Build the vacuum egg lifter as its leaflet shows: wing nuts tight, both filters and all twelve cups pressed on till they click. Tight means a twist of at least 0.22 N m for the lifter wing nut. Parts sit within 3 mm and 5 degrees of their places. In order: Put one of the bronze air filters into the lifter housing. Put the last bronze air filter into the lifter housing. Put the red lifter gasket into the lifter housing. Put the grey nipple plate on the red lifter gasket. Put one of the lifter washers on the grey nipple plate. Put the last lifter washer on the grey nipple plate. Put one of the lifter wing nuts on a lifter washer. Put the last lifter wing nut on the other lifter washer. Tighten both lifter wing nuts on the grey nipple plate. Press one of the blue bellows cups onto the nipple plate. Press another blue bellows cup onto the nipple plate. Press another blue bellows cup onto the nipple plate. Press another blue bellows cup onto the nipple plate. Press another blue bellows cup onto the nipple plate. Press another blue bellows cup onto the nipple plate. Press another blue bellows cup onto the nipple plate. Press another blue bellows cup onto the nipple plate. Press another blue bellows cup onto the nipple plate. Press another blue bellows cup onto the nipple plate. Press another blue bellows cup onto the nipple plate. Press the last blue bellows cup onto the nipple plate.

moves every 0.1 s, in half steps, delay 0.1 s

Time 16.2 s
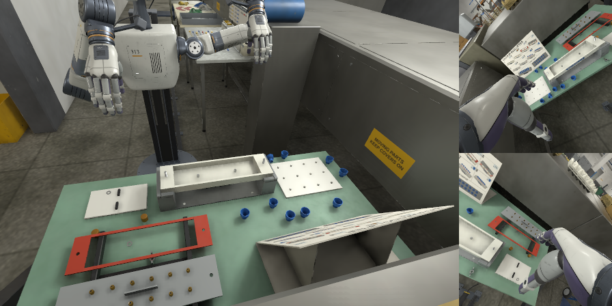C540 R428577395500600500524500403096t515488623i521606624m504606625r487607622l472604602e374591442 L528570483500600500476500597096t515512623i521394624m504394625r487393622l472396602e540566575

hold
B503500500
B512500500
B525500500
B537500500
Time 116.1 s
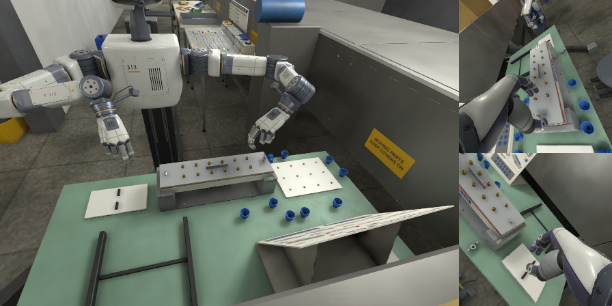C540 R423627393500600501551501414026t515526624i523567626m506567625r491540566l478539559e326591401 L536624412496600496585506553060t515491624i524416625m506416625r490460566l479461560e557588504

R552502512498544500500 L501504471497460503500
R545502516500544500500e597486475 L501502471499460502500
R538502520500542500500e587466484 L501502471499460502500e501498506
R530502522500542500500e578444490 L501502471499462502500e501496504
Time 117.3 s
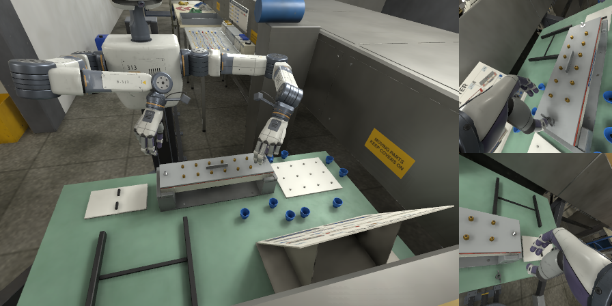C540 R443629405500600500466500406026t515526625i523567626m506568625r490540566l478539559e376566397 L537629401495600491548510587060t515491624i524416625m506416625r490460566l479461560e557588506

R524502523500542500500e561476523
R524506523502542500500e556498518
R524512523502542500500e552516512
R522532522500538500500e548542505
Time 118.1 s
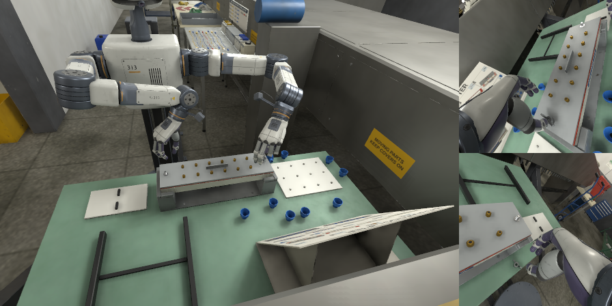C540 R451644413500600500427500432026t515526625i523567626m506568625r490540566l478539559e396574401 L537629401495600491549510587060t515491624i524416625m506416625r490460566l479461560e557588506

R499574502e498584499
R498546500
R500520500
hold
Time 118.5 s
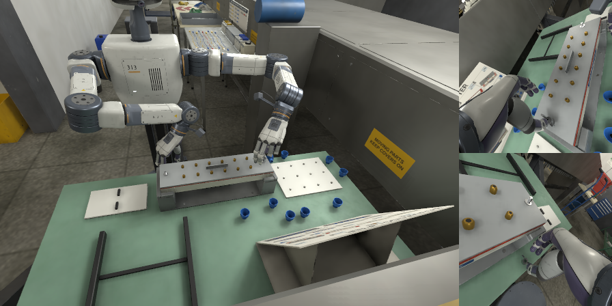C540 R451658413500600500427500432026t515526625i523567626m506568625r490540566l478539559e397593400 L537629401495600491549510587060t515491624i524416625m506416625r490460566l479461560e557588507

hold
hold
R500508500500502500500
R500518500e500522502
R502530500e497538503
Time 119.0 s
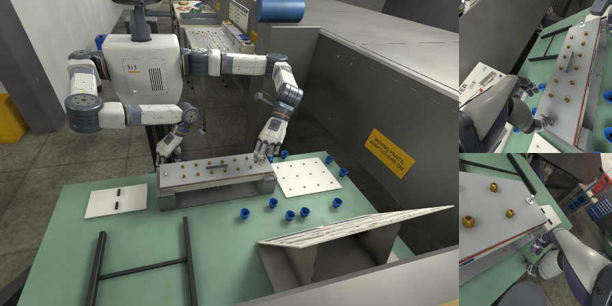C540 R451658413500600500426500432026t515526625i523567626m506568625r490540566l478539559e397593400 L537629401495600491549510587060t515491624i524416625m506416625r490460566l479461560e557588507

R502534500e497534503
R500534500e497528503
R500526500e501522504
R500514500e499516502
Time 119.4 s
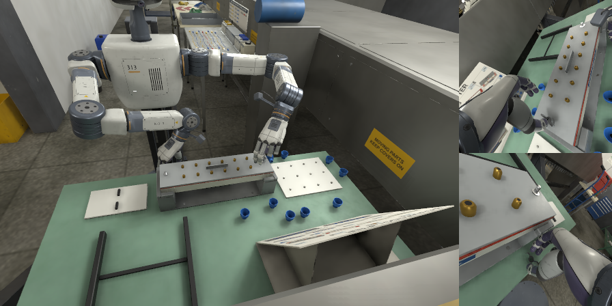C540 R451665413500600500426500433026t515526625i523567626m506568625r490540566l478539559e396600401 L537629401495600491549510587060t515491624i524416625m506416625r490460566l479461560e557588506

R500506500
hold
Rt500506500i500494500m500495500
hold
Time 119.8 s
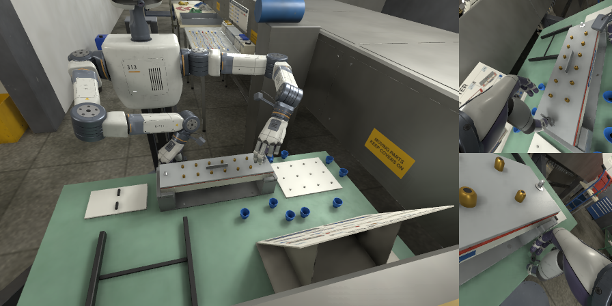C540 R451667413500600500426500433026t515526625i523567626m506568625r490540566l478539559e396602401 L537629401495600491549510587060t515491624i524416625m506416625r490460566l479461560e557588507

Ri500493500m500495500
Rt500505500i500494500m500495500
Rt500504500i500494500m500495500
Rt500505500i500493500m500495500
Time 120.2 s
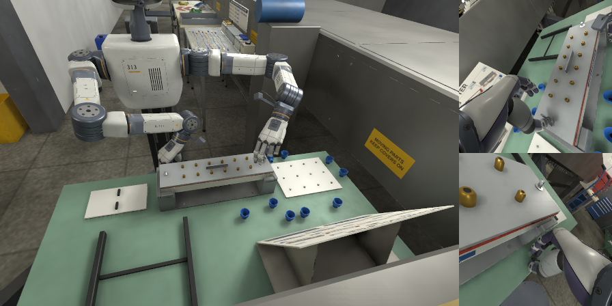C540 R451667413500600500426500433014t515532625i523560626m506562625r490540566l478539559e396602401 L537629401495600491549510587060t515491624i524416625m506416625r490460566l479461560e557588507

Rt500500499i500498499m500495500
Rt500504498i499496498m500499499
Rt501510497i499495498m500498498r500500498l501500499
Rt501515496i499494498m500497498r500500497l501500497
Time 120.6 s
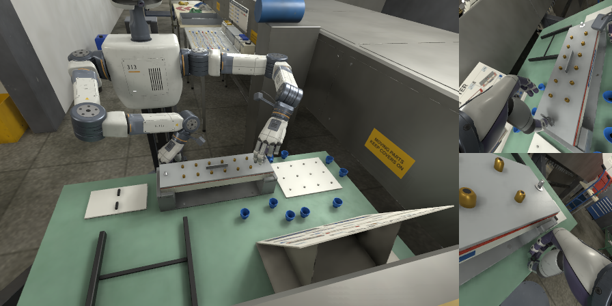C540 R451667413500600500426500433010t515532625i524556626m506557626r490540566l478539559e396602401 L537629401495600491549510587060t515491624i524416625m506416625r490460566l479461560e557588507

Rt502514496i499493498m500495498
Rr500500497l501501497
Rm500494497r500500497
Rl501501498
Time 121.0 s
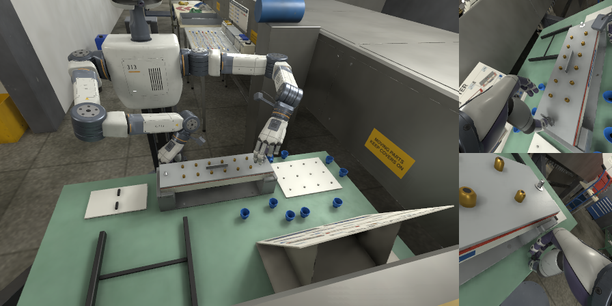C540 R451667413500600500426500433007t515535624i525556626m506559625r490540563l479539556e396602401 L537629401495600491549510587060t515491624i524416625m506416625r490460566l479461560e557588507

Rr500500497l500500498
hold
R500492500r500501497l500500498
R500480500e501484498
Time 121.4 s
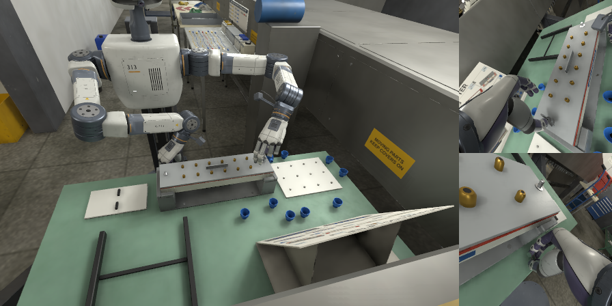C540 R451667413500600500426500433007t515535624i525556626m507558625r490540560l479540554e396602401 L537629401495600491549510587060t515491624i524416625m506416625r490460566l479461560e557588507

R500458500e501460494
R500434500r500501498l500501499e503438493
R500410500e503414493
R500398498e500400498
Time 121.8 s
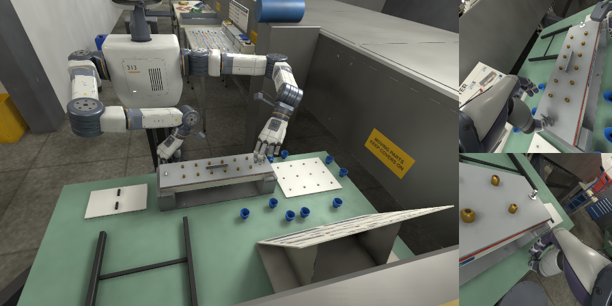C540 R451659413500600500426500433007t515535624i525556626m507558625r490541557l479540552e397595400 L537629401495600491549510587060t515491624i524416625m506416625r490460566l479461560e557588507

R500390492500496500500t503512496i498492497r500502499l500501499e494398501
R502390483500490500500e486406503
R503400470500482500500e476416504
R503414454500474500500
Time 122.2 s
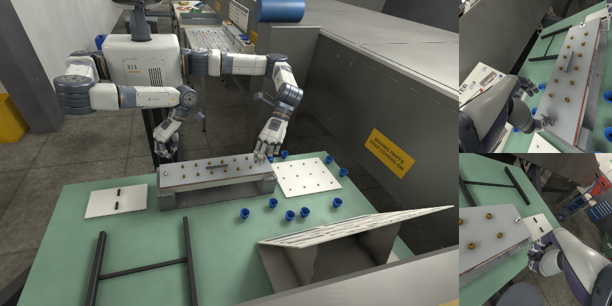C540 R451638412500600500428500431007t516535624i525556626m507558625r490543556l478542551e395576400 L537629401495600491549510587060t515491624i524416625m506416625r490460566l479461560e557588506

R505438441500466502500e461440501
R503466436500462502500e462442503
R505488433500462500500t502509498i498495498m499496498e465442506
R505504435500462500500t502510497i498494498m499495498e464462502
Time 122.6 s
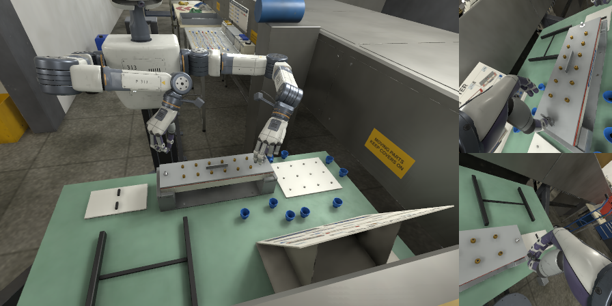C540 R452625401500600500444500417007t516535624i525555626m507558625r490543556l478542551e389563401 L537629401495600491549510587060t515491624i524416625m506416625r490460566l479461560e557588506

R504512437500464498500t502511497e466488496
R503516442500466498500t502513496i498493497
R502520456500474498500
R501528479e489530486
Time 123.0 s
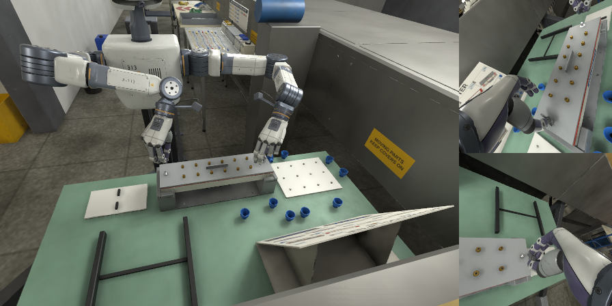C540 R453627389500600500467500406007t516534624i524556626m506558625r490543556l478542551e382559400 L537629401495600491549510587060t515491624i524416625m506416625r490460566l479461560e557588507

R501526496t502511497i499494498
R502516500t502509498m500496499
R500504500498500500500
hold
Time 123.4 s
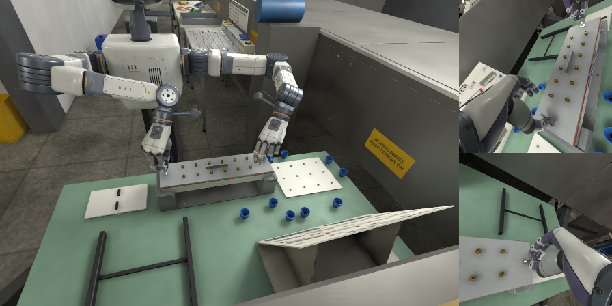C540 R453631386500600500472500404008t516534625i524556626m506558625r490543556l478542551e380563398 L537629401495600491549510587060t515491624i524416625m506416625r490460566l479461560e557588507

Rm500496498
R500502500
R500508500
R500516502
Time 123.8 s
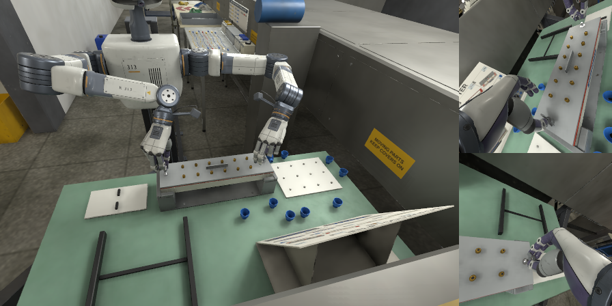C540 R453631386500600500472500404008t516534625i524556626m506558625r490543556l478542551e380563398 L537629401495600491549510587060t515491624i524416625m506416625r490460566l479461560e557588507

R500520502
R500518502
R500514500
R500510500
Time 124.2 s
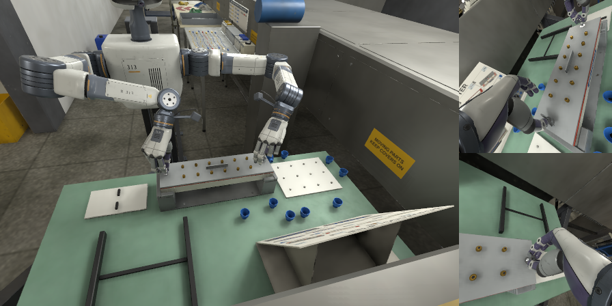C540 R453635386500600500472500404008t516534625i524556626m506558625r490543556l478542551e381565398 L537629401495600491549510587060t515491624i524416625m506416625r490460566l479461560e557588507

R500506500
hold
hold
R500506500
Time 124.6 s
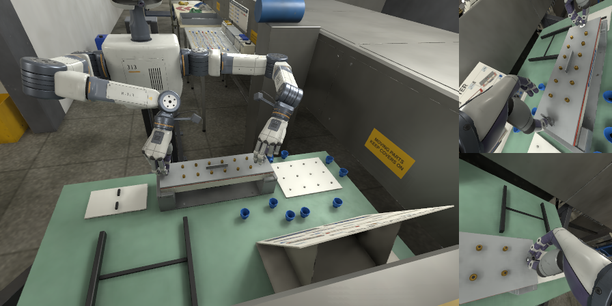C540 R453636386500600500472500404008t516534625i524556626m506558625r490543556l478542551e381566398 L537629401495600491549510587060t515491624i524416625m506416625r490460566l479461560e557588507

R500510500t501507498i499496499m500498499
R500510500t500503500i500499500m500499500
Rt500499500i500501500m500501500
Rt500497500i500503500m500503500
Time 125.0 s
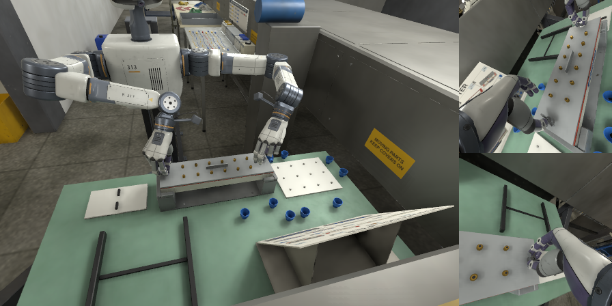C540 R453637386500600500472500404009t516533625i524557626m506558625r490543556l478542551e381567398 L537629401495600491549510587060t515491624i524416625m506416625r490460566l479461560e557588507

Rt500495500i500505500m500505500
Rt500492499i500511499m500509500r500498504l501498504
Rt499495499i499508499m500506500r500499504l500499503
Rt499498499m500503500r500498507l501498506
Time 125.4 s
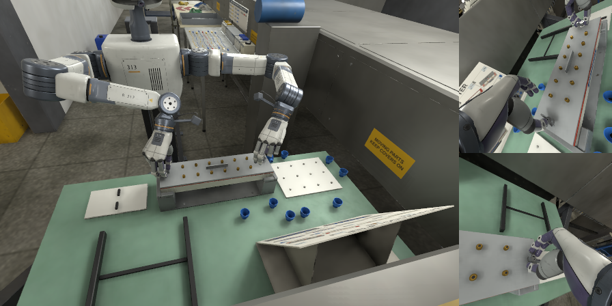C540 R453637386500600500472500404019t516528625i524562626m506564625r490542557l478541552e381567398 L537629401495600491549510587060t515491624i524416625m506416625r490460566l479461560e557588506

Ri499500500l500499503
Rt500501500i500499500r500500503l500500503
Rr500500502l500500502
Rr500500502
hold
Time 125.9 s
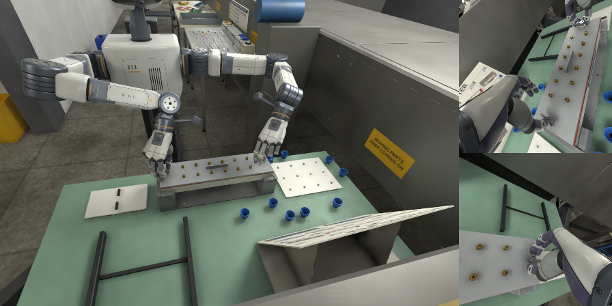C540 R453637386500600500472500404025t515527624i524566625m506567625r490541565l478539558e381567398 L537629401495600491549510587060t515491624i524416625m506416625r490460566l479461560e557588507

Rr500500502l501500501
R500494500t500488500i500513500m500512500 L500494500500498500500
R500480500t500482500i500518500m500518500 L500482498500496500500
R502462500500496500500 L500478498500488500500
R503442497498488500500 L501484498500476500500
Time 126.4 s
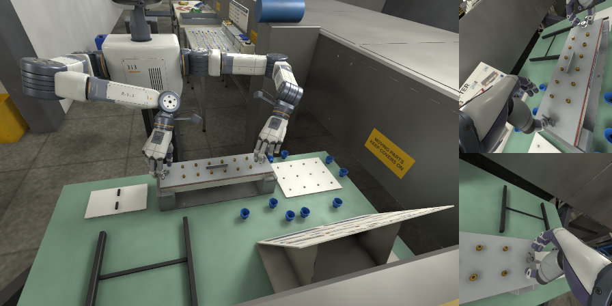C540 R453635386500600500472500404051t515514624i524580625m506580625r490541566l479539559e381566398 L537627401495600491547510588060t515491624i524416625m506416625r490460566l479461560e557588507

R507444494498478500500 L501494498500466500500
R508464492496468499500e476474504 L501498498500462500500
R512486491496464499500 L501500498500458500500
R510498489494462499500 L503500495500458500500
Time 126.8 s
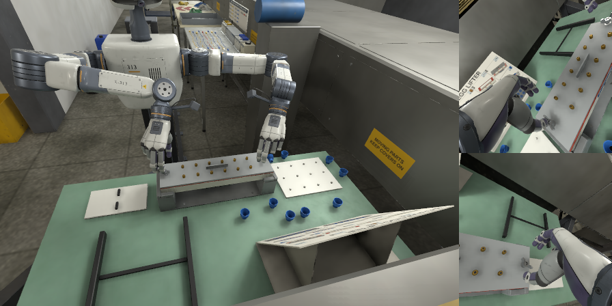C540 R455626385500600498486498401060t515509624i524584625m506585625r490541566l479539559e378561399 L537626401497600491529510595060t515491624i524416625m506416625r490460566l479461560e557587508

R512500491494462499500 L503500495498458500500
R512500491494462499500 L501500496500460500500
R512500491496462499500 L501500498500460500500
R510500491496462499500 L501502496500462500500
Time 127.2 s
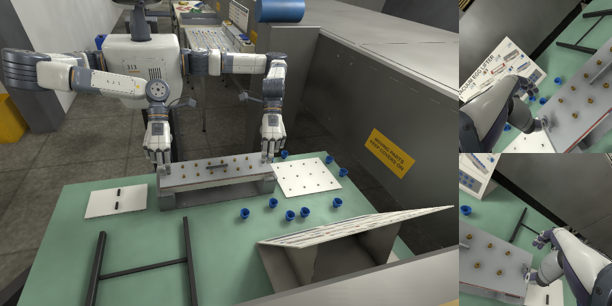C540 R457626383501600494515494401060t515509624i524584625m506585625r490541566l479539559e373561398 L538626400500600490498510599060t515491624i524416625m506416625r490460566l479461560e557587509

R510502491496464499500 L501510498500470500500
R508504492496468499500e479502499 L500524498500484500500
R507512494496476499500 L500526500
R503522497 L500518500
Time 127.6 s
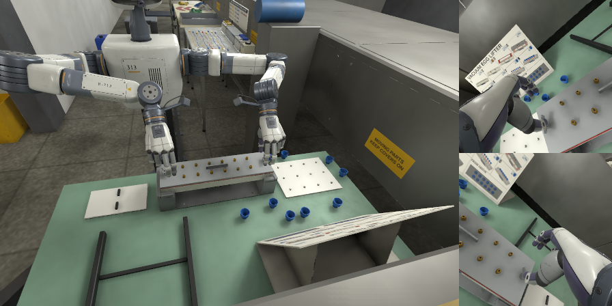C540 R459627381503600492537491408060t515509624i524584625m506585625r490541566l479539559e368562397 L538629399502599490481510598060t515491624i524416625m506416625r490460566l479461560e557587508

R502524500
hold
R500504500
hold
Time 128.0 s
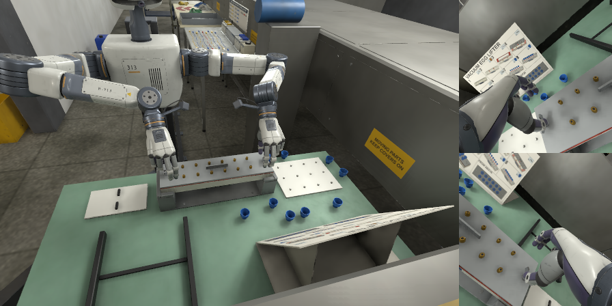C540 R460630381504600491540490409060t515509624i524584625m506585625r490541566l479539559e367564396 L538630399502599490481510598060t515491624i524416625m506416625r490460566l479461560e557588508

hold
R500508500 L500508500
R500518500 L500516500
R500526500 L500524500
R500528500502498500500 L502526501
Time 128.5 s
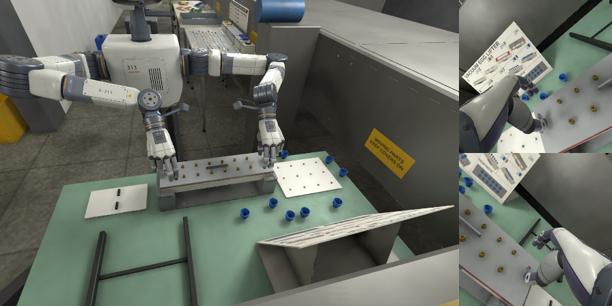C540 R460632381504599491540490409060t515509624i524584625m506585625r490541566l479539559e367565396 L538632399502599490481510598060t515491624i524416625m506416625r490460566l479461560e557588508

R505518495 L506520507
R507506486500500500500 L509508512
R507500484 L511500514
R505500485 L515500511
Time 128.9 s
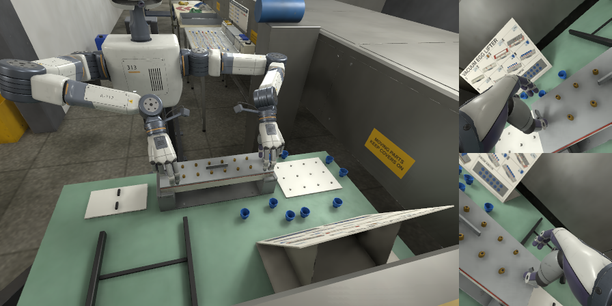C540 R460635380504600491541491409060t515509624i524584625m506585625r490541566l479539559e368567396 L539635401502599490481510598060t515491624i524416625m506416625r490460566l479461560e557589509

R501500485 L514500507
R498500484 L515500503
R496500484t499502500 L516500500t498500500
R494502483 L518502498t496500500
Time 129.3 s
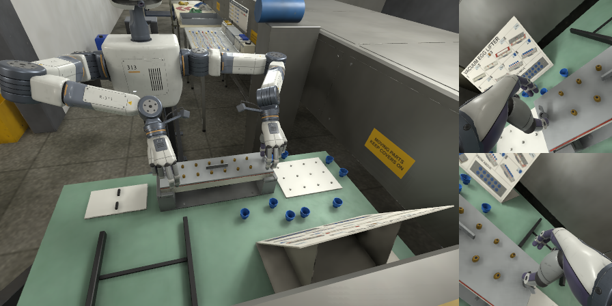C540 R461635377504600491541491409063t517506624i524584625m506585625r490541566l479539559e368568395 L542635402502599490481510598060t518491624i524416625m506416625r490460566l479461560e557588512

R490502484t497505500e490496500 L518502496
R486502485t496506500e488494501 L517502492t495500500
R483502488t494506500 L514500489t494499500
R481502488t491507500 L511500485
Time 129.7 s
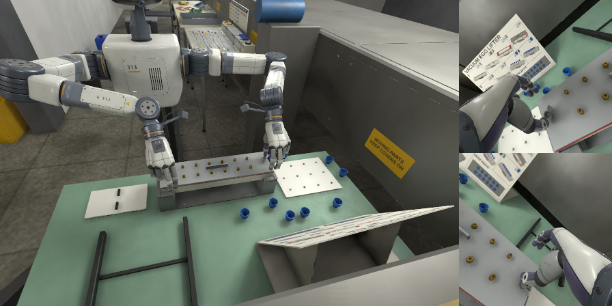C540 R460635375504600492540491409063t522506624i524584625m506585625r490541566l479539559e367568395 L545635402501599490481510598062t517493624i524416625m506416625r490460566l479461560e557588512

R477502491t488507500 L506500482t495497500
R478502495t486506500 L502500483t497496500
R480502501t487502499 L500500482t498495500
R481502505 L498500484t500494500
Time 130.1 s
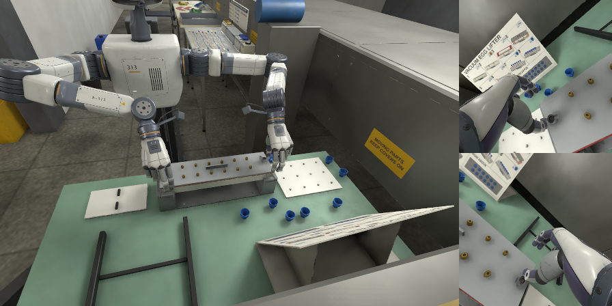C540 R457635375504600491540490409056t518514625i524584625m506585625r490541566l479539559e364567395 L546635399502600490481510598063t512494624i524416625m506416625r490460566l479461560e557589509

R483502506t491497499 L494500485
R486504511t495494500 L490500486t502494500
R491502514t498492500 L489500486t502494500
R493502516t501492500 L487500489t503494500
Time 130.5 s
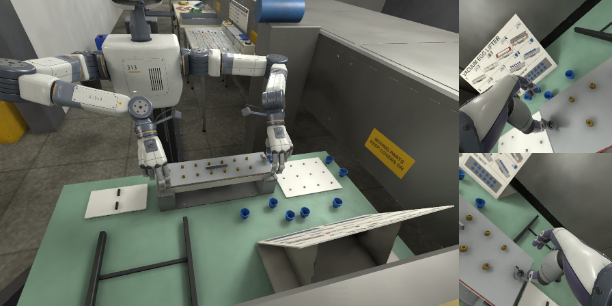C540 R454635376504600491540490409054t508515624i524584625m506585625r490541566l479539559e361567395 L545635396502600490481510598061t511492624i524416625m506416625r490460566l479461560e557589506

R498500517t503492500 L486500491t504494500
R502500516t504492500 L482498494t505495500
R506500515t505493500 L481498498t506495501
R508500515t505494500 L480498503t506497501
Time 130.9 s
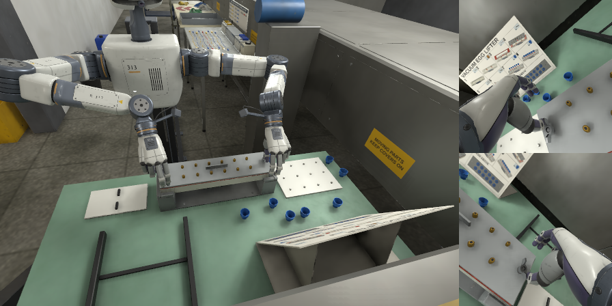C540 R453635379504600491540490409059t509510624i524584625m506585625r490541566l479539559e361567395 L543635395502600490481510598058t511489624i524416625m506416625r490460566l479461560e557589504

R511500512t506496500 L481500505t507498501
R512500509 L483500506
R514500507t505500500 L484502510t508501500
R515500505t505501501e517494502 L485502514t508503500
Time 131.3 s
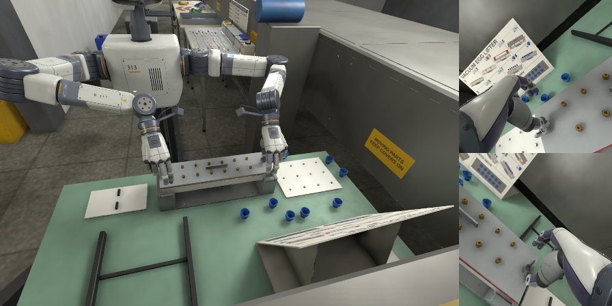C540 R456635381504600491541490409064t513505624i524584625m506585625r490541566l479539559e363567395 L541635396502599490481510598055t512486625i524416625m506416625r490460566l479461560e557589505

R515500503t505502501 L487502515t508504500
R514498499t505503501 L492502516t508507500
R515500494t505504500 L498502519t503508500
R514500490t504504500 L504502518t500508500
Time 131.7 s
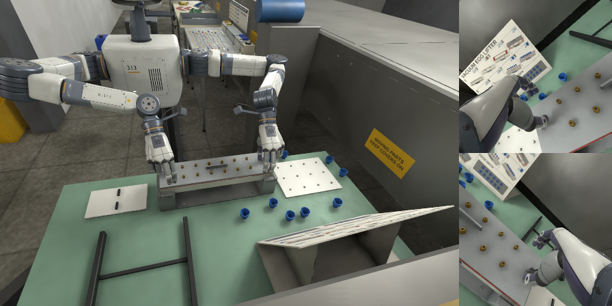C540 R458635381504600491541490409064t515505625i524584625m506585625r490541566l479539559e366567396 L538635398502599490481510598055t521486624i524416625m506416625r490460566l479461560e557589506

R514500489t504505500 L508502515t498508500
R509500488t502505500 L510502514t497507500
R507500486t501506500 L511502512t496506500
R505500485 L514502509t495504500
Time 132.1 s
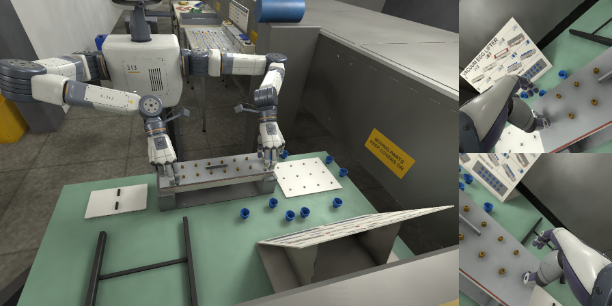C540 R460636380504600491541491409063t517506624i524584625m506585625r490541566l479539559e368567396 L539635401502599490481510598060t521491625i524416625m506416625r490460566l479461560e557589510

R502500483t500506500 L516500507t494502499
R498500484t499507500 L517500504t493501499
R494500485 L516500500t493500499
R490502486t498507500 L516500496t494499500
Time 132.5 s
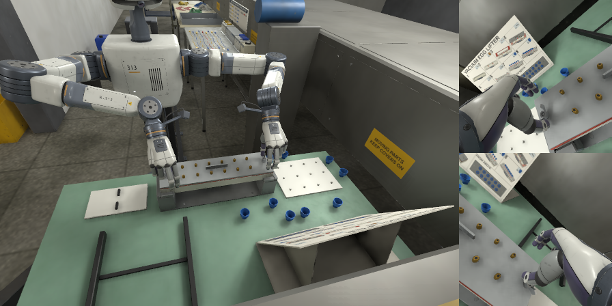C540 R461635377504600491541490409062t518508624i524584625m506585625r490541566l479539559e368568395 L542635402502599490481510598063t518494624i524416625m506416625r490460566l479461560e557589512

R489502486t497506500 L515500492t495498500
R487502487t496505500 L514500489t496497500
R483502490 L511502487t497495500
R482502494t495502500 L509502488
